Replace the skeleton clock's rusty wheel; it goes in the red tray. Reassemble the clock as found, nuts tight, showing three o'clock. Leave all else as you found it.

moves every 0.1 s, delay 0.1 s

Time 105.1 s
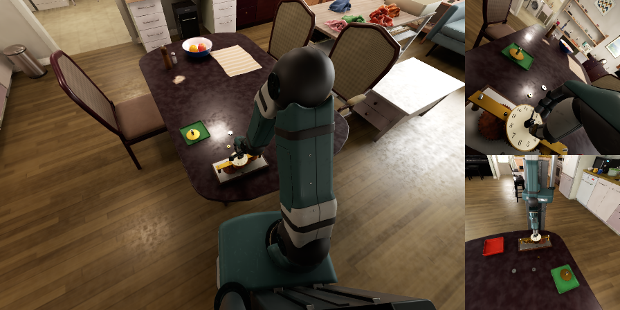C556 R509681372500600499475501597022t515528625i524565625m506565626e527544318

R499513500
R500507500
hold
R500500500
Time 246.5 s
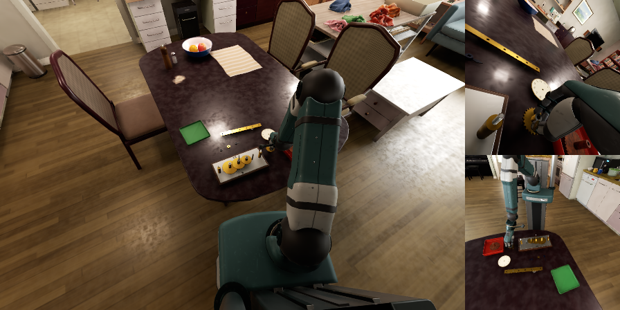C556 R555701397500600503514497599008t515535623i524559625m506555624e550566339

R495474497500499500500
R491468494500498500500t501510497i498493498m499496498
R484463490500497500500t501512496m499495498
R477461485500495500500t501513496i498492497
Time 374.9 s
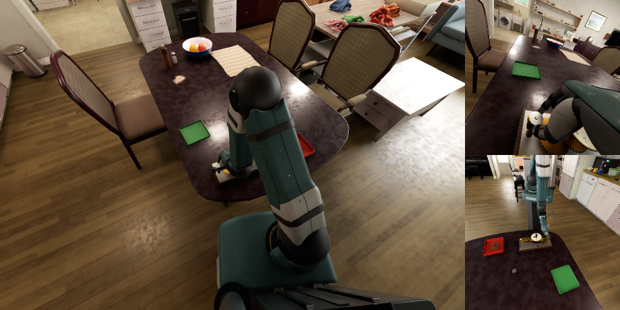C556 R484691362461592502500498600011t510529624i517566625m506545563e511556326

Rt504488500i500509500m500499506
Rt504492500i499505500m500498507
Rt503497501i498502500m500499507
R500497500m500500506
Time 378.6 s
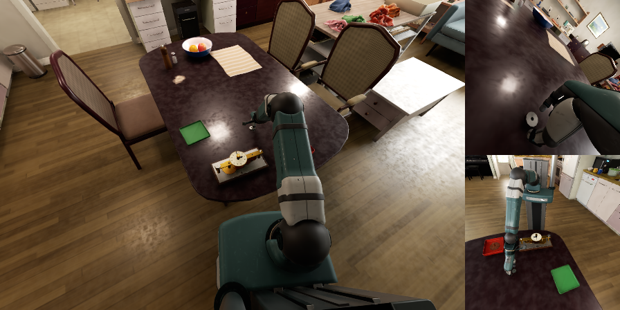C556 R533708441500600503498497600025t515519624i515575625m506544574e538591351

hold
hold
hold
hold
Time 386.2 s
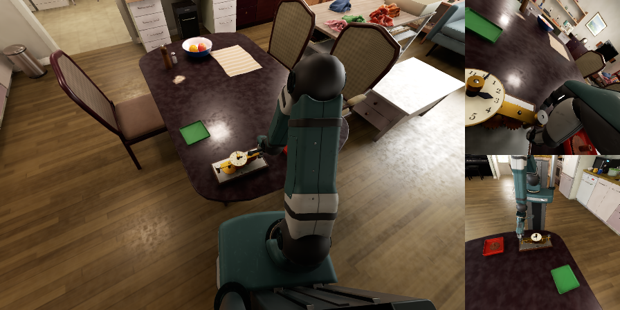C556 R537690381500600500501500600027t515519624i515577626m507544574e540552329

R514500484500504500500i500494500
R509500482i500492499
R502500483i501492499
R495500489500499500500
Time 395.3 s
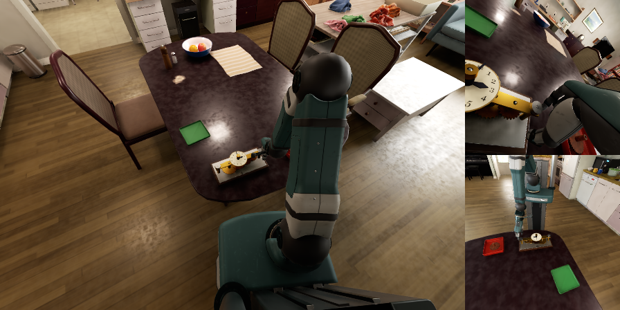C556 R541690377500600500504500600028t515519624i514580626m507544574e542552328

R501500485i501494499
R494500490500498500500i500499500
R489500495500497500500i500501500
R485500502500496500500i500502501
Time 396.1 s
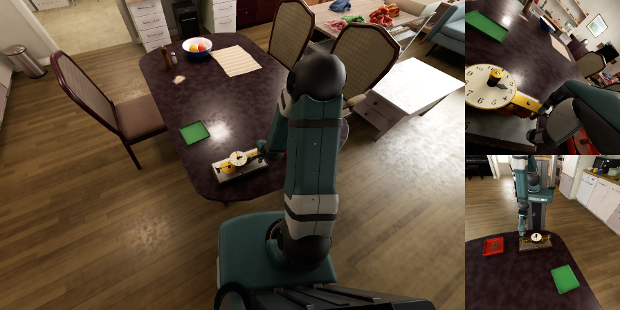C556 R534690375500600500498500600022t515519624i516567625m507544574e539551328

R499500518i499512501
R506500511500501500500i499509500
R512500504500503500500i500502500
R516500498500504500500i500498500
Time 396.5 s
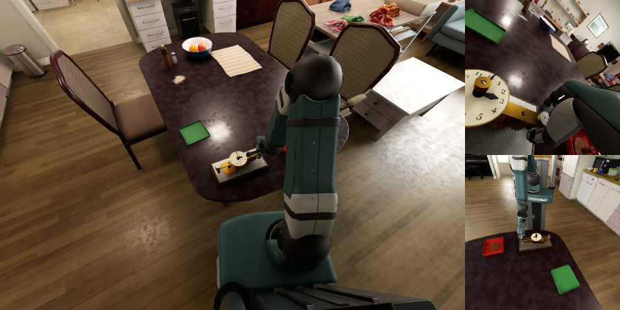C556 R534690381500600500498500600027t515519624i515578626m507544574e539553329

R517500493500504500500i500496500
R516500487500504500500
R514500483500504500500i500493499
R507500482i501492499
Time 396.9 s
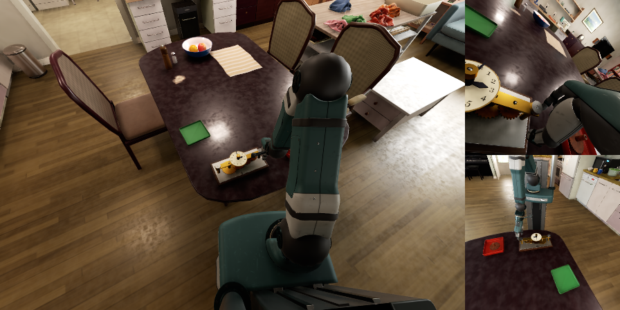C556 R541690377500600500505500600028t515519624i514579626m507544574e542552328

R501500485i501494499
R494500490500498500500i500499500
R489500495500496500500i500501500
R485500502500495500500i500502501
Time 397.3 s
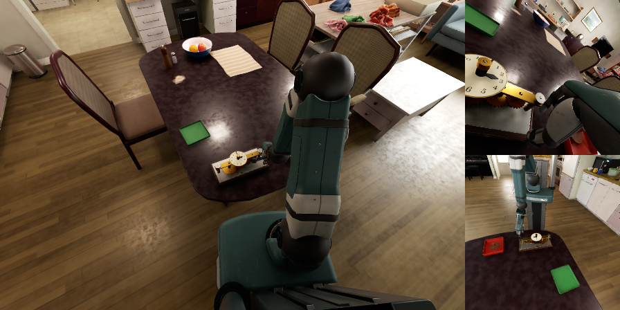C556 R540690372500600500504500600025t515519624i515572625m507544574e542551328

R483500508500495500500
R484500513500496500500
R485501518500497500500i500507501
R492500519i499510501
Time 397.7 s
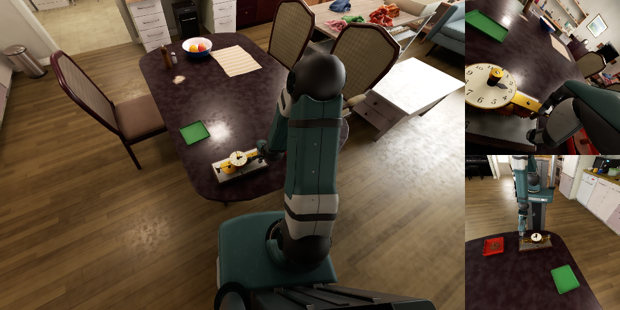C556 R534690375500600500497500600022t515519624i516566625m507544574e539552328

R498500517500499500500i498513501
R501500510501495496500i499508500
R502500505503490493500i500501500
R503500503504488491500i500497500
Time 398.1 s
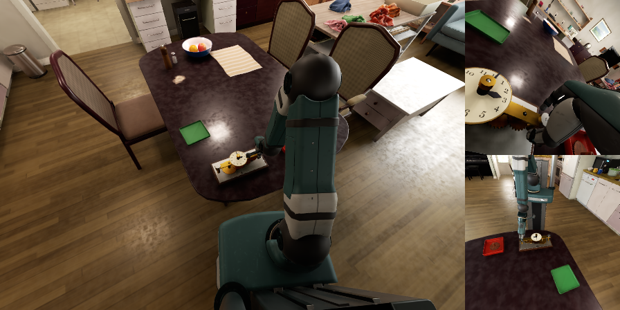C556 R533690381504600501491499600028t515519624i515579626m507544574e538553329

R502501502504487490500i500496500
R502500502504487490500
R502500502504488490500
R503501502504488490500
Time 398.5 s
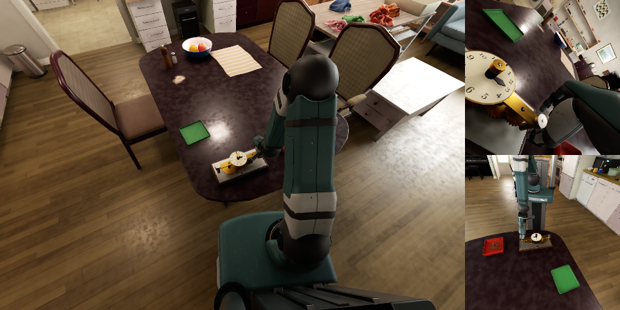C556 R535690382518598509473496596026t515519624i515575626m507544574e538554330

R503501502503488490500
R503501502503488490500
R502500501504489490500
R501500501502493494500
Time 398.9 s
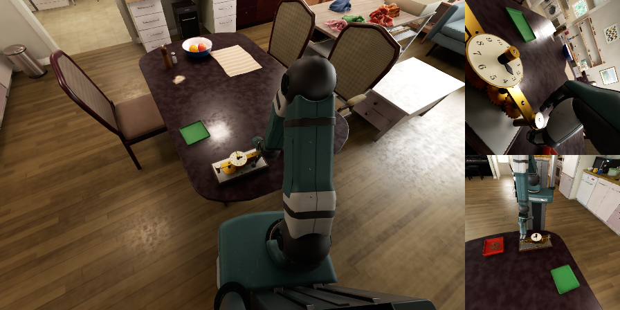C556 R536691384530594518455497589026t515519624i515575626m507544574e538555331

hold
hold
hold
Rt500512500i500487500
hold
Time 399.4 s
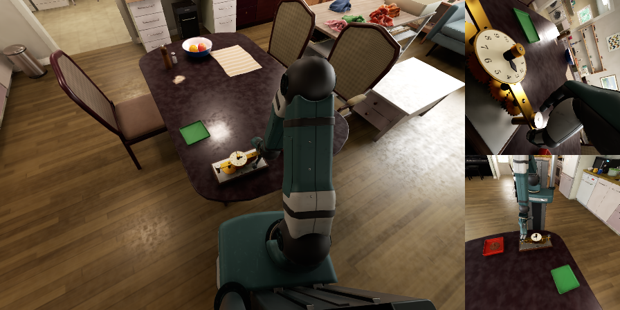C556 R537691384533592520452498588025t515519624i515575626m507544574e537555331

Rt500512500i501487500
Rt500500499i500497499
Rt501508498i502489497m499500499
Rt501517494i503481493m500500497
Rt502524492i504476491
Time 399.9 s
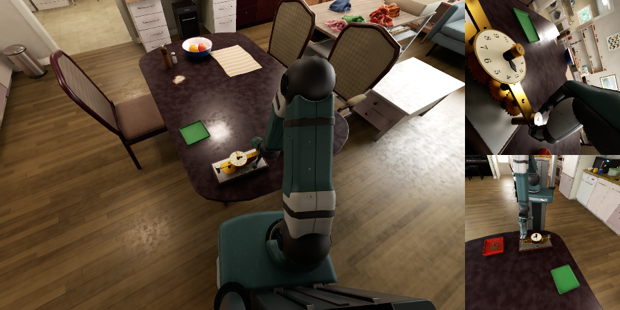C556 R537691384533592520452498588013t515526625i515565626m507544574e537555331

R500500499m500500497
R501500500499504504500t502524493i504476491m500500497
R502499501495513511500m500500497
R502499502494520516500m500500497
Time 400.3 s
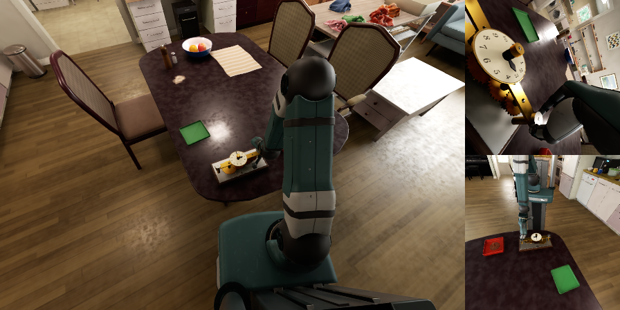C556 R537691384531593519454497589011t516528624i515564626m507544570e538555331

R503499502494522517500
R504499501496522517500t504523492m500500497
R505500501497523517500
R505500500499523517500m500500497
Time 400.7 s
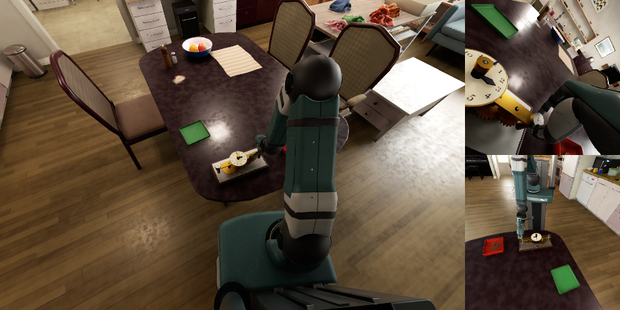C556 R537691384511599505484497599011t512528624i515563625m507544567e540554330

R504500499500523516500
R504500499502522516500t508523492m500501498
R505500498503523517500
R505501498505523517500
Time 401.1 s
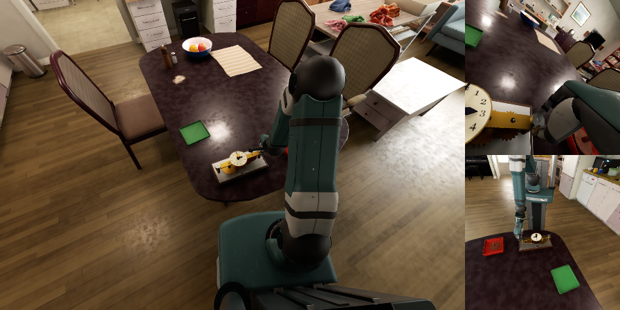C556 R537691384488599505519497598010t510528624i515563625m507544564e541554331

R504501497506522517500
R503501497505516513500t510523492
R502501498503508507500
Rt512522493i504477491
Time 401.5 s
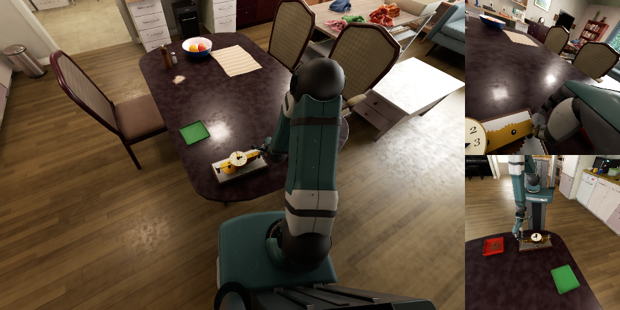C556 R537691384468593519547498588010t510529623i515563626m507545563e543557333

hold
hold
Rt506512497i502488496
Rt499500500i500499500
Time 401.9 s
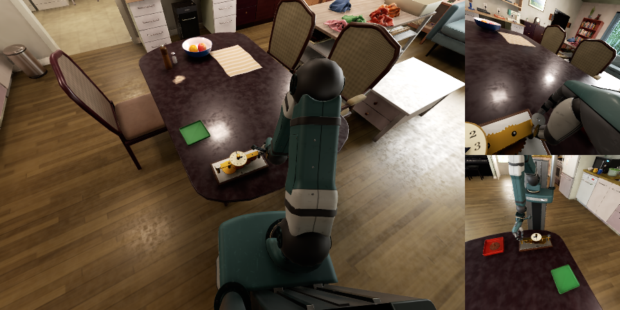C556 R537691384467592521549498587011t510529623i515563626m507545563e543557333

Rt500498500i500502500
Rt500496500i500504500
Rt502490500i500510499m500500502
Rt504490500i500511499m500499507
Rt504494501i500507500m500498508
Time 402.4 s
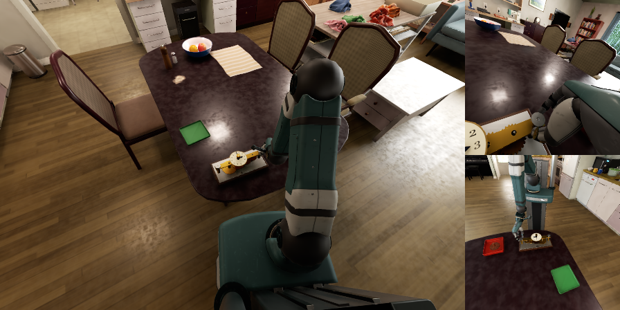C556 R538691384467592521549498587018t510524624i515569626m507545563e543557333

Rt503499501i500501500m500499507
R500499501498493494500m499500505
R498499503494480484500t501501500
R496499503492471476500
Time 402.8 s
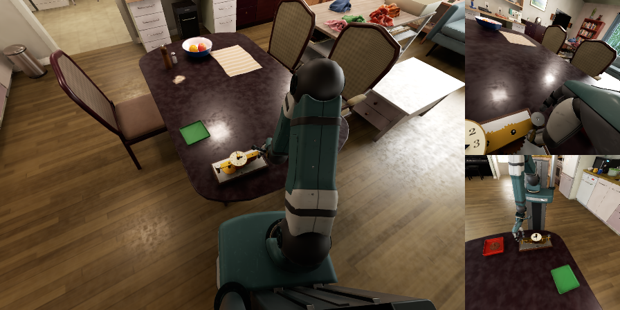C556 R538691384470593519546497589026t514519624i515575625m507543572e543557333

R495499502494467474500m500500501
R495499501498466475500
R495500499501466475500
R495500499504466475500
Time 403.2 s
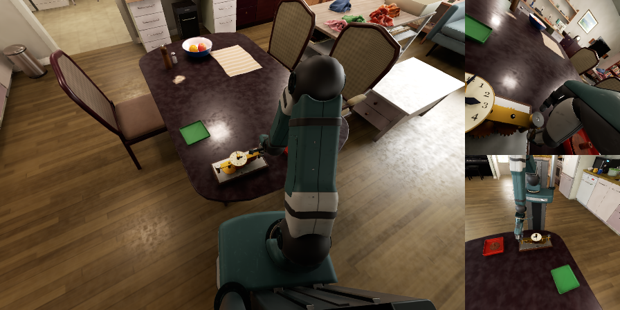C556 R538691384501600503500497600025t515519624i515575625m506543574e541554330

R495501498507466474500
R496501497507474480500
R498501498504488490500
hold
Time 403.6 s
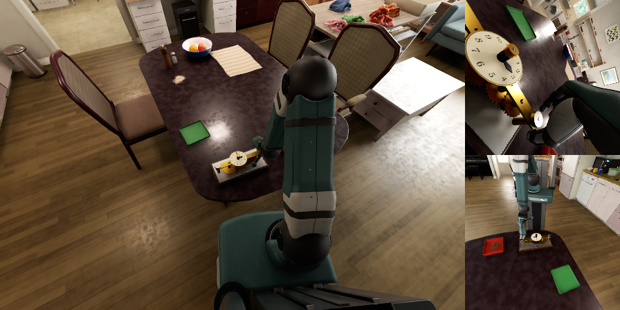C556 R537691384531593519454498589025t515519624i515575625m506543574e538555331

R500500500
hold
R500500500500500500500t501512500i500489500
R500500500
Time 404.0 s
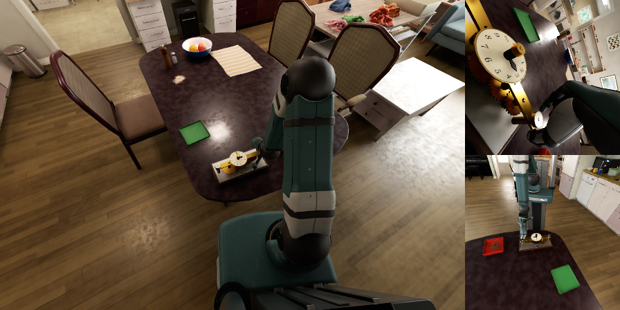C556 R537691384533592520452498588025t515520624i515574625m506543574e537555331

Rt500511500i500488500
Rt500502499i500497499
Rt501509497i502491497m500500498
Rt502518494i503483494m500500497
Rt502522492i503480492m500500497
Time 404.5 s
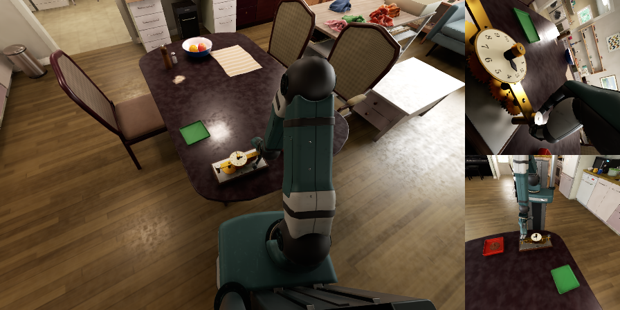C556 R537691384533592520452498588012t515528624i515565625m506544574e537555331

Rt502523492i503479492m500500497
R500499500499505504500t502522493m500500497
R502498502495514511500m500500497
R503498502493520516500m500500497
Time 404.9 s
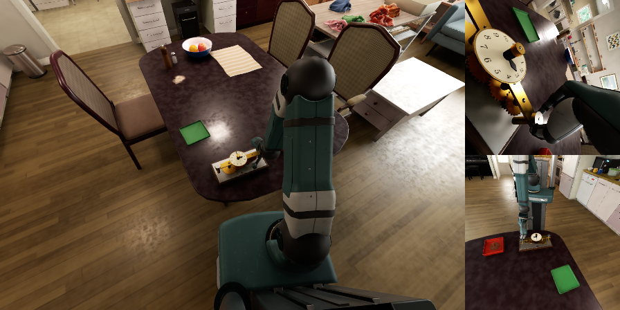C556 R537691384531593519454497589010t515529624i516564625m506544570e538555331

R503499502494522517500
R503499502496522517500t505522493m500500497
R504499501498523517500t508523492i502480493m500500497
R505499500499523516500
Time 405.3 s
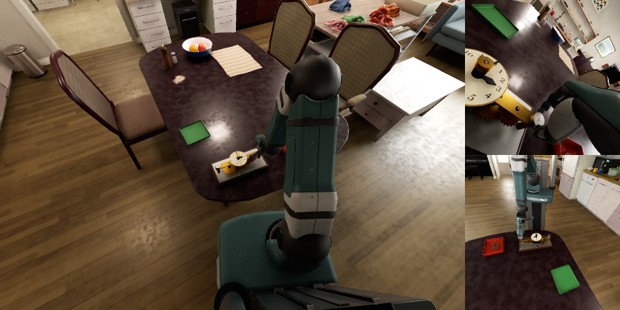C556 R537691384511599504484497599010t510529624i517563624m506544567e539554330

R506499500500523516500t512523492m500501498
R506499499502523517500
R506500499503523517500
R506500498505523517500t515523493m500501499
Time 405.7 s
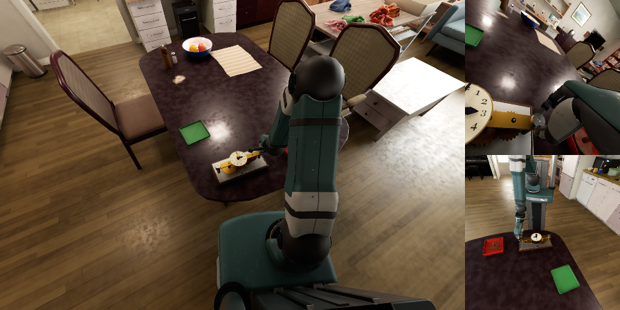C556 R537691384488599505518497598010t508529623i517563625m506545564e541554331

R506501497506522517500
R503501498506517514500t517522493
hold
R500500501501502502500
